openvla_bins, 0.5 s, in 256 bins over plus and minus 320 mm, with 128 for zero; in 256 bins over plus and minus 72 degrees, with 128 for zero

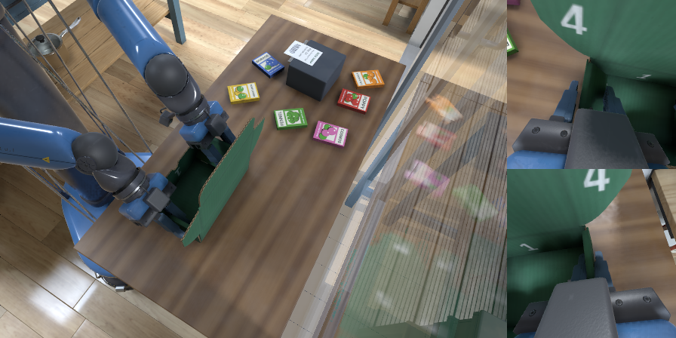R -145 122 660, 59 66 47, -47 75 -47, 14. L -58 -31 732, 46 64 62, -47 77 -44, 44. Base. Camera 668, 3 -48 -88

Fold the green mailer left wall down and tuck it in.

128 128 128 128 128 128 31 131 126 128 119 142 120 0 128 128 128
